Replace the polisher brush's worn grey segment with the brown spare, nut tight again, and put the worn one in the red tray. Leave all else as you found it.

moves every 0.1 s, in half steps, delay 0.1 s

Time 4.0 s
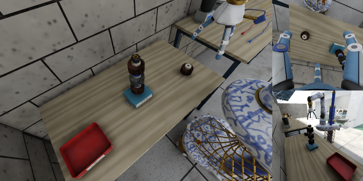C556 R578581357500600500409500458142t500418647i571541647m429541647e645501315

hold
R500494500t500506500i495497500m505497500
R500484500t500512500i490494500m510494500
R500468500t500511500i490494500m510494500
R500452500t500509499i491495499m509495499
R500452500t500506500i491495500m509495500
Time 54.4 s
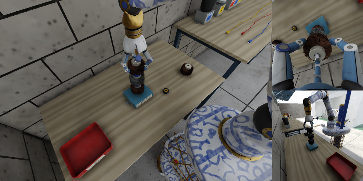C556 R498598346500600500407500536072t500456647i537522647m462522647e565513306

R500486500
R500470500
R501454499
R500446500
R500440500
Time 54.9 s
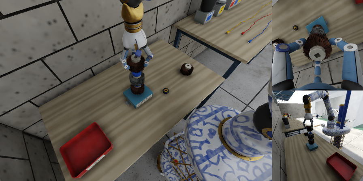C556 R498592346500600500407500536071t500456647i537522647m462523647e566513305

R500438500
R500440500
R500440500
R503440503i480489494m519487494
R510446510
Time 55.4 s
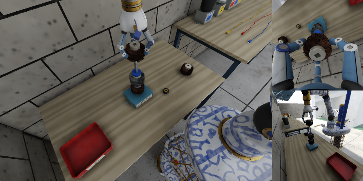C556 R498575346500600500407500536071t500456647i538521647m462523647e567511303

R527464529500502500500
R547484549500506500500
R564500566500508500500
R572510573499508499500
R570532574500508497500
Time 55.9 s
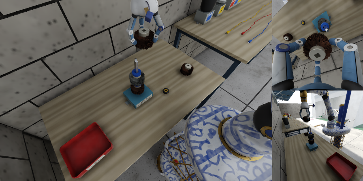C556 R509570358499600500408500540071t500456647i537522647m462522646e570511305

R563556567501508499500
R549578550500508500500
R540592539500510500500
R529602528501510499500
R521606521503508500500
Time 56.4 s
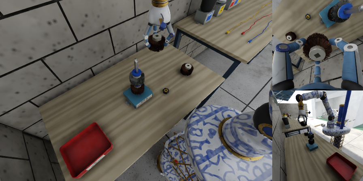C556 R522589372500600499412500547071t500456647i537522647m462522646e574512311

R516606515501508501500
R513608513500508500500
R510608510500508500500
R510608510501508501500
R511606508501508501500
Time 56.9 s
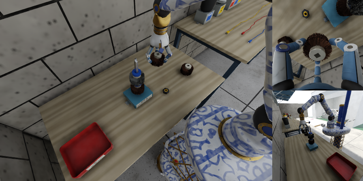C556 R526621376500600500416500554071t500456647i537522647m462522646e570519321

R511604508501508499500
R509596508501506499500
R507580507501506501500
R507560504
R504544501
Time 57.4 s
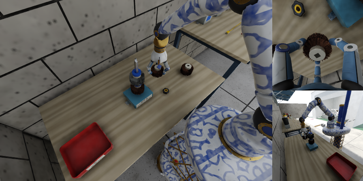C556 R528643378500600500419500559071t500456647i537522647m462522646e566528328

R501536501
R500532500
R500530500
R500526500t500512497i485492496m515490496
R500514500t500504499i495497499m505497499
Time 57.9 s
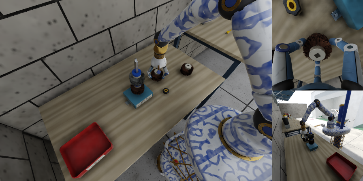C556 R529653379500600500419500559071t500456647i537522647m462522646e564533332

Rt500499500i501500500m499500500
Rt500499500i501501500m499501500
Rt500498500i501501500m499501500
R500500500t500498500i502501500m498501500
Rt500495500i505503500m495503500
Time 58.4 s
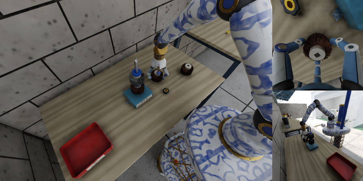C556 R529654379500600500419500559077t500453647i539523647m459523646e564534333

Rt500493500i507504500m494503500
Rt500495500m496502500
Rm498501500
Ri501500500
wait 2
R500486500
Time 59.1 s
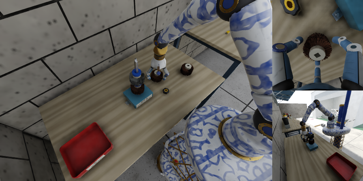C556 R529654379500600500419500559089t500447647i546526647m454526647e564534333

R500468500
R500444500
R500426500t500503500i498499500m503499500
R499412496t500508500i493496500m507496500
R496404493t500512500i490494500m511494500
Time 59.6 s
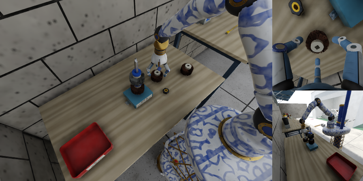C556 R528643379500600501419499559089t500448647i546526647m455526647e566528329

R490398490t500512500i490494500m510494500
R486394489t500501500i498499500m502499500
R486390486t500505499i493496499m507496499
R486390486t500503500i496498500m503498500
R484390485i496498499
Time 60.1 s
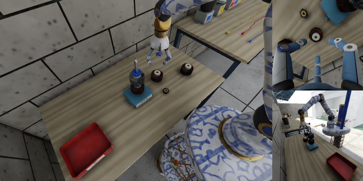C556 R526613376500600501419499558064t500460646i535520646m466520646e572516316

R480394480499502499500t500507499i493496499m507496499
R471398472t500501500i498499500m502499500
R463404464i500500501m499500500
R451418450m497502501
R440438439
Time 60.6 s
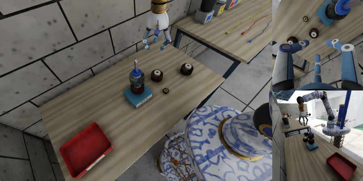C556 R520588369500600500419500559054t500464646i530517646m470517646e573512309

R430460429i501501500
R427478426
R434492430
R444504443
R467528465
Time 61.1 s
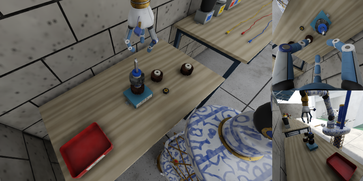C556 R503579351500600500419500559058t500464646i532519647m468519647e568511303

R483550483
R494562494
R500568497
R503568500
R501568501
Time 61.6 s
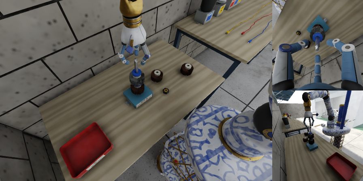C556 R498593346500600500419500559058t500463646i532519647m468519647e564513304

R500568500
R501564499
R501552499
R501538501
R500520500
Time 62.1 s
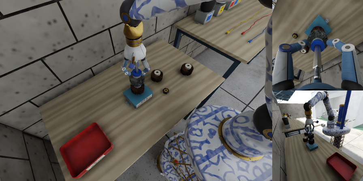C556 R498609346500600500419500559058t500463646i532519647m468519647e561516307

hold
hold
Rt500503500i498498500m503498500
Rt500508500i493496500m508495500
Rt500512500i490494500m511494500
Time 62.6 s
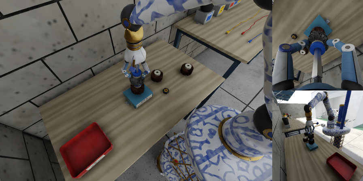C556 R498611346500600500419500559057t500464646i532518647m468518647e561516307

Rt500512500i489494500m510494500
Rt500503500i496498499m504498499
Rt500503498i494497497m507495496
Rt500504497i494496496m508495495
Rm508495496
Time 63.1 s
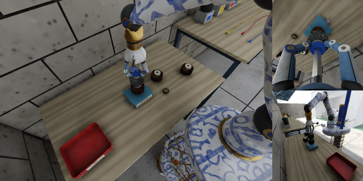C556 R498611346500600500419500559039t500473647i524514647m476514647e561516307

Ri495497498m507496497
Rt500505498i494497498m508495497
Rt500506498i492496498m509495497
R500496500t500507498i491496497m510494496
R500484500
R500470500
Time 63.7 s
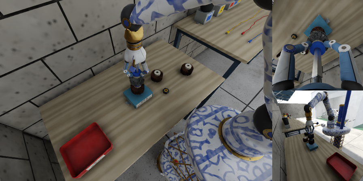C556 R498610346500600500419500559038t500473646i523513646m476514646e561515307

R501452501
R500436500
R500430500
R500430500
R500432500
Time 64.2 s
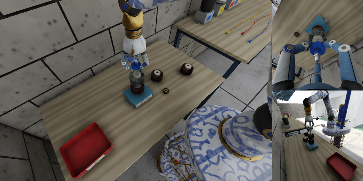C556 R498597346500600500419500559038t500473646i523514646m476514646e564513304

R501430501
R507436507
R514448517500502500500
R534470539500504500500
R555492559500508500500
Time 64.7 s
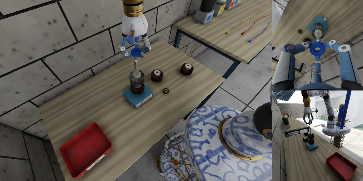C556 R500580349500600500420500560038t500473646i523514646m476514646e568511303

R570510574500510500500
R575522578500510500500
R572540573500512500500
R564562566501512499500
R552580553501512499500
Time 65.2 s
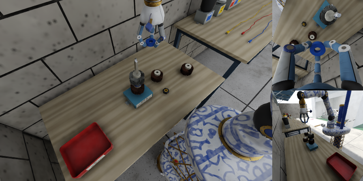C556 R516584366499600500425500566038t500473646i523514646m476514646e572511308

R539594541500512500500
R529606528500514500500
R521608521501512499500
R517602517501510499500
R516594515501508501500
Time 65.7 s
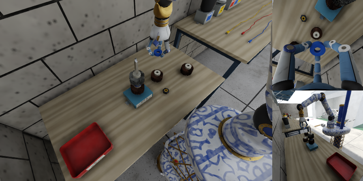C556 R526609376500600500433501574038t500473646i523514646m476514646e571516316

R511572511501508501500
R507542507
R503518503
hold
R500500500t500507497i492495496
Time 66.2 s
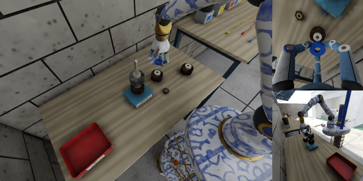C556 R529625379500600500437500578038t500473646i523514646m476514646e569521322

hold
R500502500
R501510499
R501524499
R501544499
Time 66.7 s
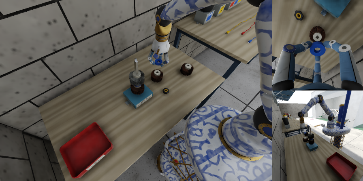C556 R529626379500600500437500578038t500473646i523513645m476514646e569521322

R500558500
R500554500
R501544499
R500534497
R499528499
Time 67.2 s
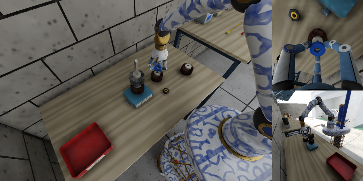C556 R529639379500600500437500578038t500473646i523513645m476514646e566526327

R500524500
R501520501t500505498i494496498m507495497
R500512500t500502499i498499499m503498499
Rt500499500i501500500m499500500
Rt500499500i501501500m499501500
